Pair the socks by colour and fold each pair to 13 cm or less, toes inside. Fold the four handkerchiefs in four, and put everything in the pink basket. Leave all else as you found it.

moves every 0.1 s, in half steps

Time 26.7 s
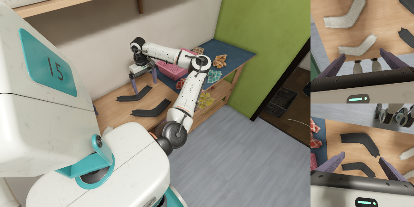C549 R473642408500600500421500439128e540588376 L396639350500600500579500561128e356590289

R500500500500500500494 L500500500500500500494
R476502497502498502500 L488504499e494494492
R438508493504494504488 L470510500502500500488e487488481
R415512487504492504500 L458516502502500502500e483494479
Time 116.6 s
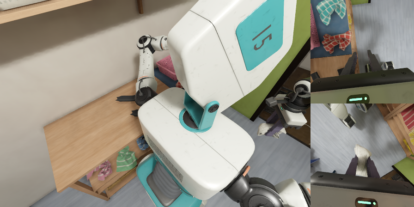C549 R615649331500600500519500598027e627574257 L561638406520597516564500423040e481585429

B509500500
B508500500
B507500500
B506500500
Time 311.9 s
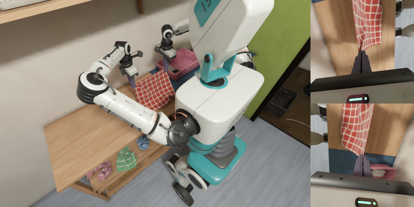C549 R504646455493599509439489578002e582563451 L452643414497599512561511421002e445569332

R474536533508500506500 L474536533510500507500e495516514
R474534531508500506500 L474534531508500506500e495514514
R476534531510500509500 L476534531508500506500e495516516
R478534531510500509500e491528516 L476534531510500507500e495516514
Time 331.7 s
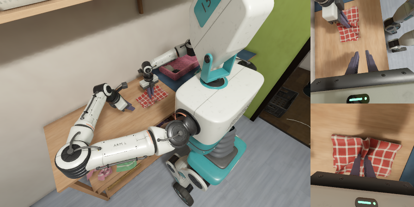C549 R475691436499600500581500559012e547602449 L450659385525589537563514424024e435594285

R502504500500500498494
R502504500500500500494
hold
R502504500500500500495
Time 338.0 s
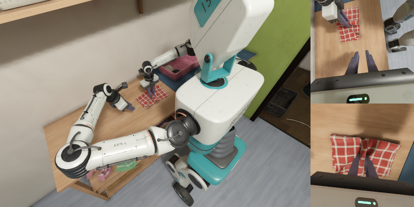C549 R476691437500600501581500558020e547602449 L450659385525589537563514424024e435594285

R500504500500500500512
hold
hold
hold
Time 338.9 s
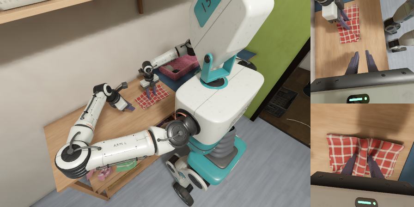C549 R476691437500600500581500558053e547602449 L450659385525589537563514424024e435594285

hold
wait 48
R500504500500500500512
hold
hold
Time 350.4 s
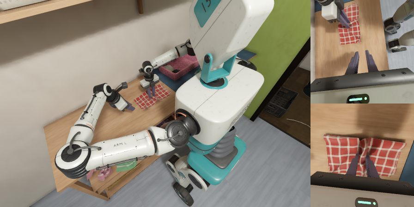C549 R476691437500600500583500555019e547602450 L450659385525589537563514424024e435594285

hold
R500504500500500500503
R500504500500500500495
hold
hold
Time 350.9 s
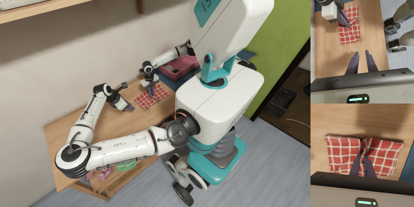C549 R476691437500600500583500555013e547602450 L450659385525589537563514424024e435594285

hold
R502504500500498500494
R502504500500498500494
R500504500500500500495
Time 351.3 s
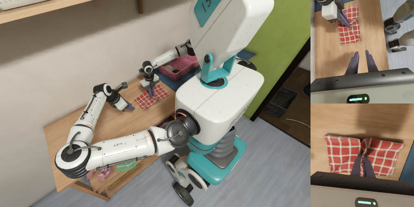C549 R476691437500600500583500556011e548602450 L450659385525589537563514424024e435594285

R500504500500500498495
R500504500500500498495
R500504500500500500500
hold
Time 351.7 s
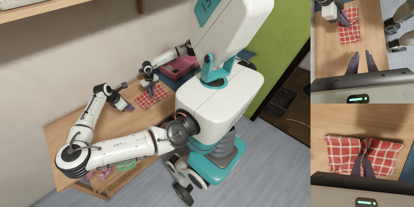C549 R476691437500600500583500556010e547602449 L450659385525589537563514424024e435594285

hold
hold
hold
R500504500500500500510
hold
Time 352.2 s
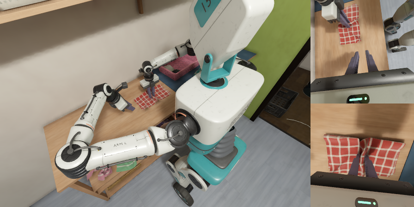C549 R476691437500600500583500556020e547602449 L450659385525589537563514424024e435594285

hold
hold
R502504500500500500511
hold
hold
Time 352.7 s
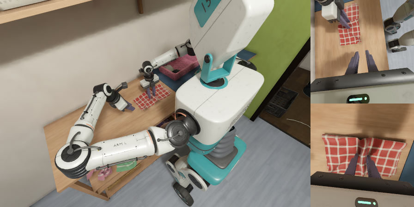C549 R476691437500600500583500556031e547602450 L450659385525589537563514424024e435594285

hold
R500504502500500500511
hold
hold
hold
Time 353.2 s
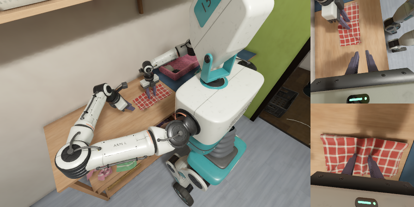C549 R476691437500600500583500556041e547602450 L450659385525589537563514424024e435594285

R500504500500500500512
hold
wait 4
R502498500
R502486500
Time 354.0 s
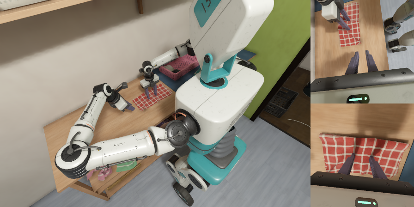C549 R477690437500600500583500556053e548602450 L450659385525589537563514424024e435594285

R500482500500500500490e500484498
R500488500500500500481
hold
hold
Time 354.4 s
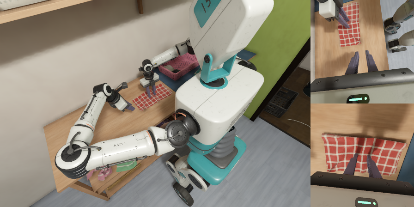C549 R477688437500600500583500556034e548600449 L450659385525589537563514424024e435594285

hold
hold
R500500500500500500482
hold
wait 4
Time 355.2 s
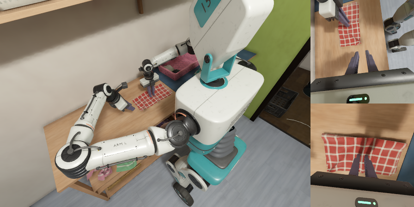C549 R477688437500600500583500556016e548600450 L450659385525589537563514424024e435594285

R500510500
R500518500
R498516500
R498508500
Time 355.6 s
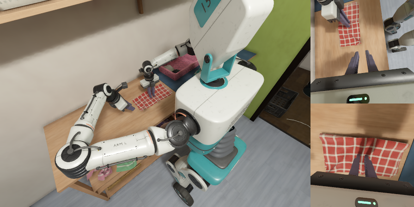C549 R476691437500600500583500556016e547602449 L450659385525589537563514424024e435594285

R500504500
R500504500500500500492
R500504500500500500492
R500504500500500500492
hold
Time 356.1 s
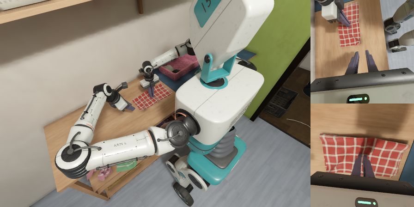C549 R476691437500600500583500556007e547602449 L450659385525589537563514424024e435594285

hold
R502504500500500500495
hold
hold
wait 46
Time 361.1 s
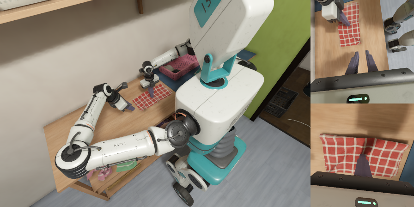C549 R476691437499600500583500556000e547602449 L450659385525589537563514424024e435594285

R502494500
R502486500500500498513
R500486500
R498492500
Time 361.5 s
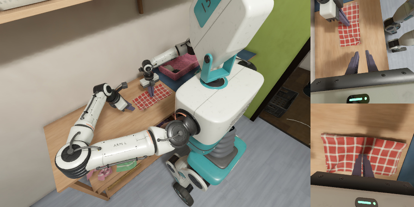C549 R476689437500600500583500556013e547601449 L450659385525589537563514424024e435594285

hold
R500500500500500500514
hold
hold
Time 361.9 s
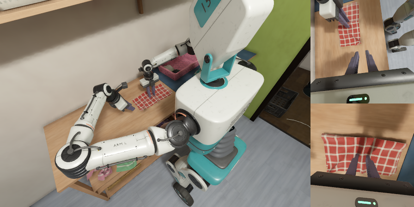C549 R476688437500600500583500556027e547600449 L450659385525589537563514424024e435594285

R500506500
R500510500
R500512500
R500512500
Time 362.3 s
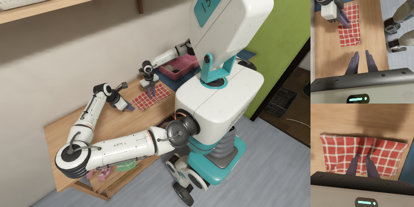C549 R476690437500600500583500556027e547601449 L450659385525589537563514424024e435594285

R500508500
R500504500
R500504500500500500490
R500504500500500500490
R500504500500500500490
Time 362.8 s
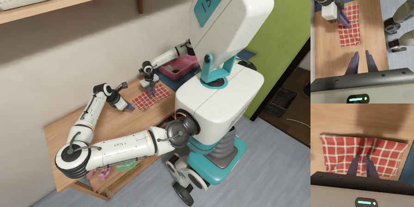C549 R476691437500600500583500556018e547602449 L450659385525589537563514424024e435594285

hold
R502504500
hold
R502504500500500500494
hold
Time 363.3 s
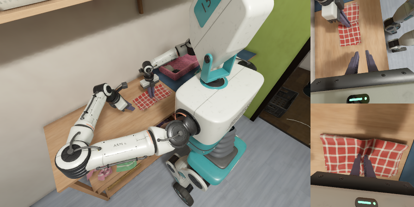C549 R476691437500600500583500556012e547602449 L450659385525589537563514424024e435594285

hold
hold
R500504500498500498494
R500504500498500498494
R502504500500500500495
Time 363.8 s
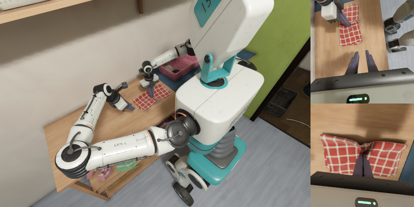C549 R476691437500600500583500556003e547602449 L450659385525589537563514424024e435594285

hold
hold
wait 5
R500498500
R500492500500500500522
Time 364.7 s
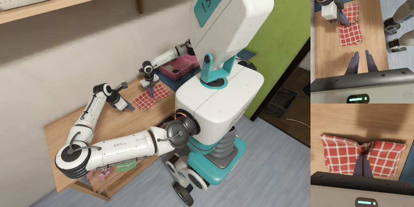C549 R476691437500600500583500556002e547602449 L450659385525589537563514424024e435594285

R500490498
R502492498500500500540
R500496500500500500540
R500496502500500500540
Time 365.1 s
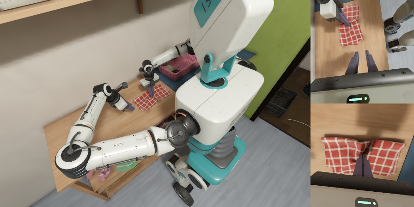C549 R477689437500600500583500556002e548601450 L450659385525589537563514424024e435594285

R500498500500500500540
R500498500500500500540
R500500500500500500540
R498500500500500500540
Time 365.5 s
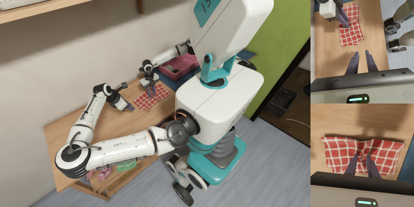C549 R477689437500600500583500555041e548601450 L450659385525589537563514424024e435594285

R500500500500500500531
hold
hold
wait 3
R500506500
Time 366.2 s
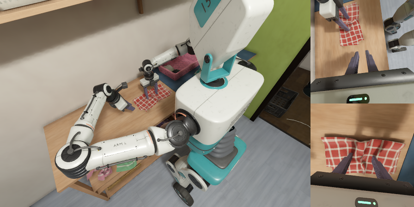C549 R477689437500600500583500555072e548601450 L450659385525589537563514424024e435594285

R500510500
R500512500
R500512500
hold
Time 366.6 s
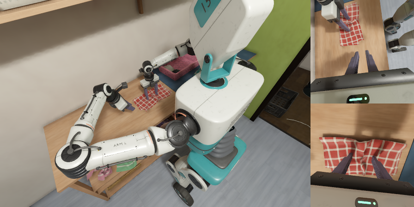C549 R476691437500600500583500555072e548602450 L450659385525589537563514424024e435594285

R500504500
R500504500500500500490
R500504498500500500490
R500504500500500500490
R500504500500500500490
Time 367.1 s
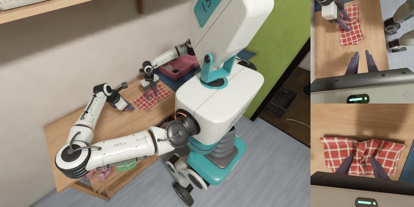C549 R476691437500600500583500556062e547602449 L450659385525589537563514424024e435594285

hold
R500504500500500500503
R500504500500500500494
hold
hold
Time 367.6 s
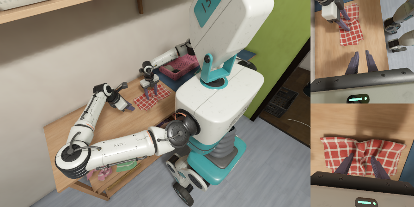C549 R476691437500600501583500555064e547602449 L450659385525589537563514424024e435594285

R502504500498500498490
hold
R500504498500500500503
hold
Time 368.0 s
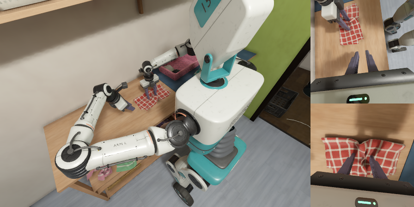C549 R476691437500600500583500555054e547602449 L450659385525589537563514424024e435594285

R502504500500500500493
hold
R502504500500500500490
R500504500500500500490
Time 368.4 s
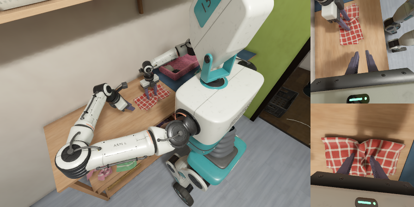C549 R476691437500600500583500555052e547602449 L450659385525589537563514424024e435594285

R500504500500500500490
hold
R502504498500500500493
hold
